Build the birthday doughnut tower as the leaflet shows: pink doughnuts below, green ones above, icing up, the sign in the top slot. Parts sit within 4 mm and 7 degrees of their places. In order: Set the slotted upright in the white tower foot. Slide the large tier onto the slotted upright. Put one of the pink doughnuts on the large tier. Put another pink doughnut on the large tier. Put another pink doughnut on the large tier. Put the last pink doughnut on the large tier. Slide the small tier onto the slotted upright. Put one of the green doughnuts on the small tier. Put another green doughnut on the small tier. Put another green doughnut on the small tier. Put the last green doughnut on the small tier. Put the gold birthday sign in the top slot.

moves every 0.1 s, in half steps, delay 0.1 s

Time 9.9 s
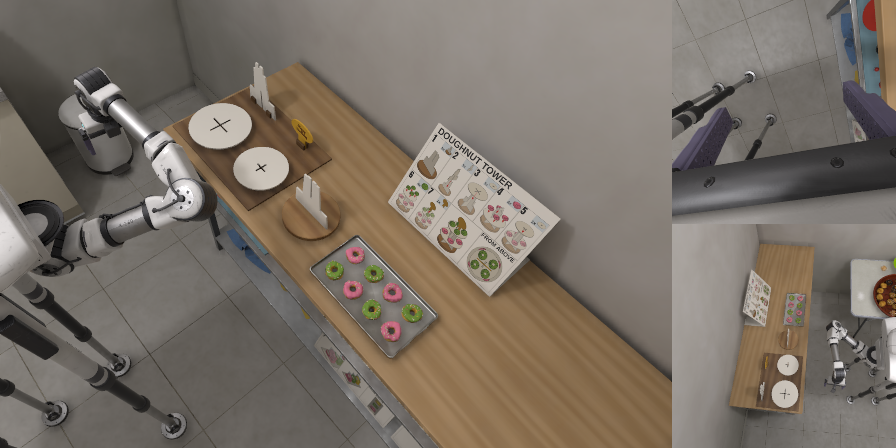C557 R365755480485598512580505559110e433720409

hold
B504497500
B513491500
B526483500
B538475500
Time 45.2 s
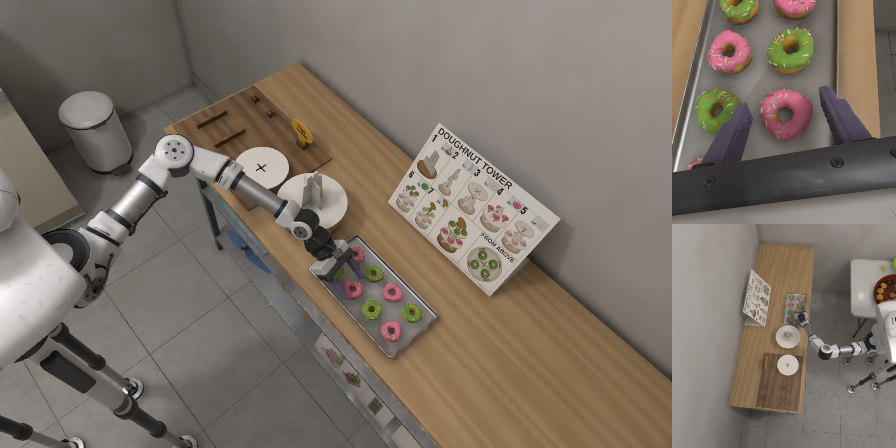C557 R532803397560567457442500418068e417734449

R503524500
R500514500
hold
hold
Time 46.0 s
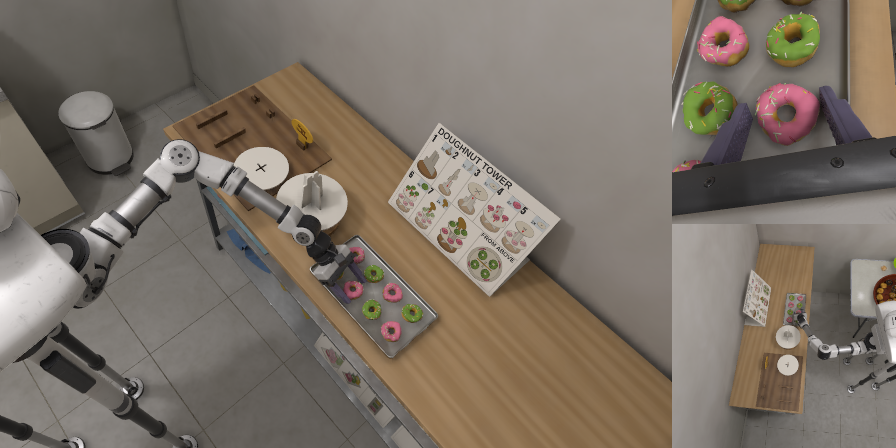C557 R533807397561567457443500418068e417736449

hold
hold
hold
hold
R499484502
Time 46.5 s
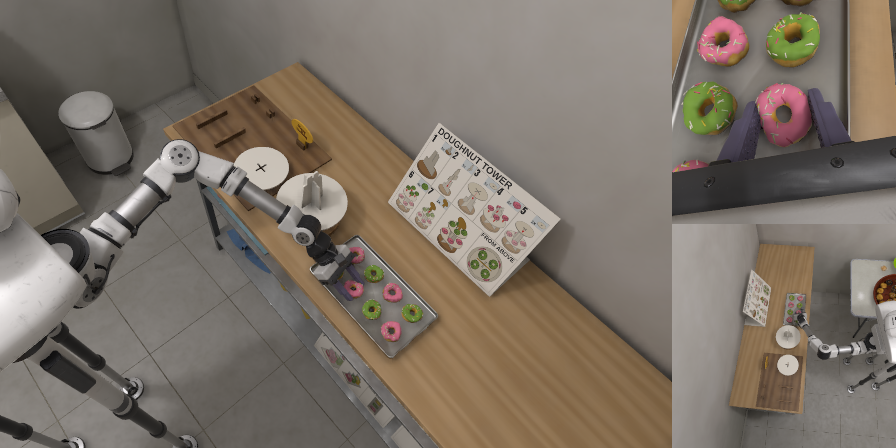C557 R533807397561567457443500418047e417736449

R499460504
R499432526
R498420551
R495420575
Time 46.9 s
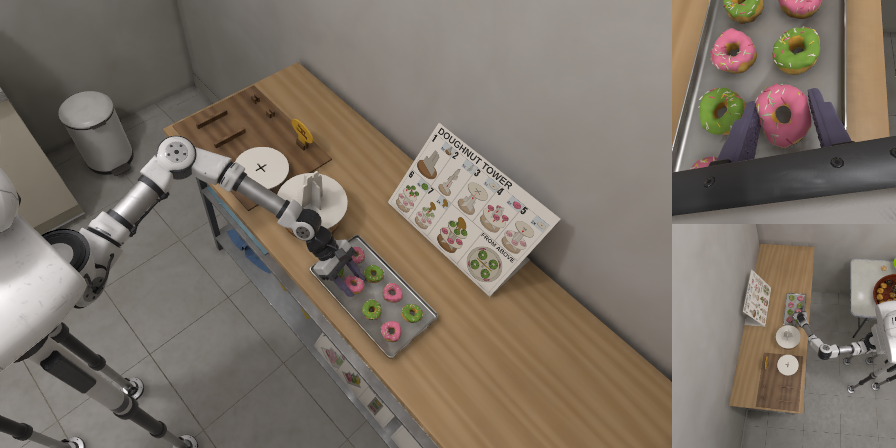C557 R532797401561567458443500418047e413732451

R495428585
R495432591500498500500
R495434591
R495432591
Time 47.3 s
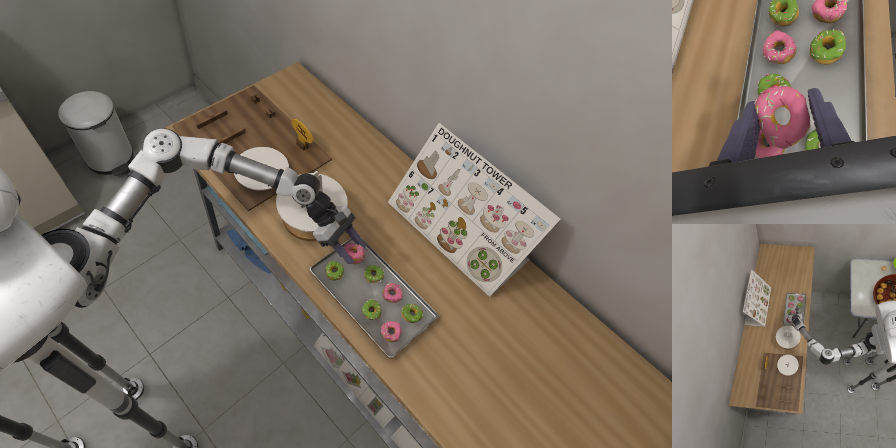C557 R531782420561567458444500417047e406732455

R495434591
R494434593500498500500
R492436594
R488444596
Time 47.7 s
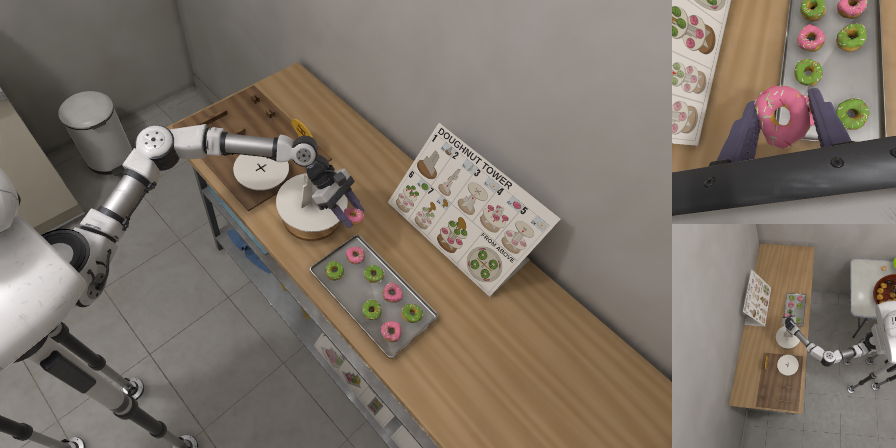C557 R529767439562567459444500417047e404731455

R483456602500498500500
R475472605
R469484606
R462500605
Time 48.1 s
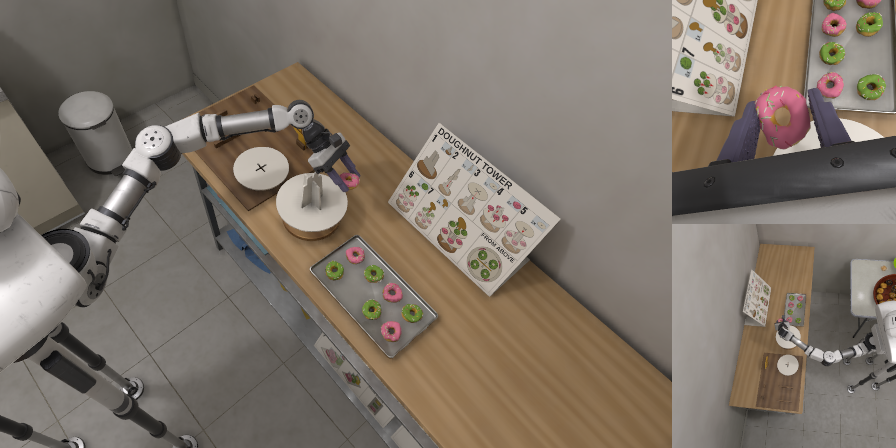C557 R525759461562567459445500416047e405732456

R456516597500498500500
R445544572e466520518
R441570544500498500500
R440586514500498500500
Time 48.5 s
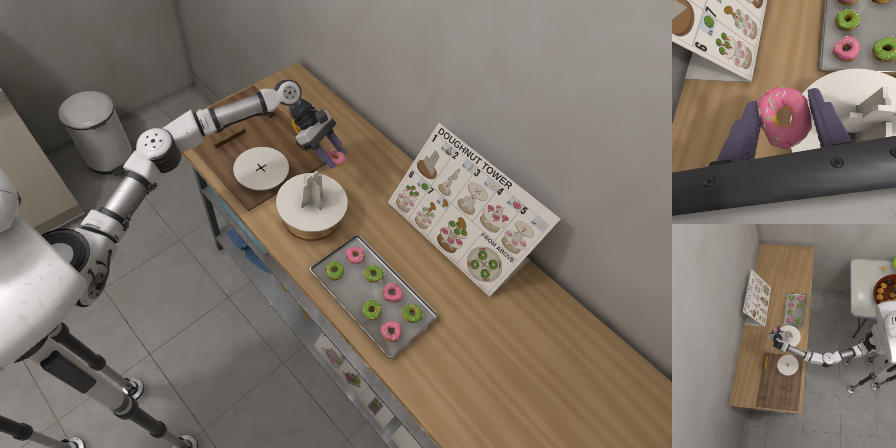C557 R514765479562567459446500416047e398737459

R446590492500498500500
R458572485
R472548489
R487524494
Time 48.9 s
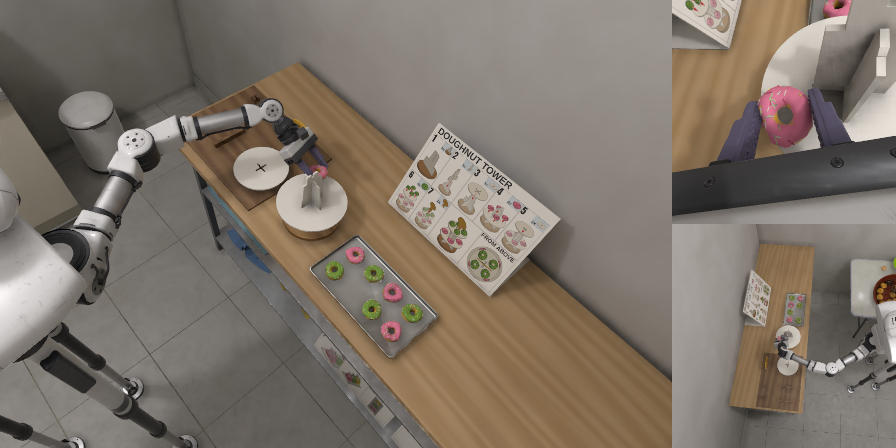C557 R504782478563567460447500415047e385744463

hold
hold
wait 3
R500500503
hold
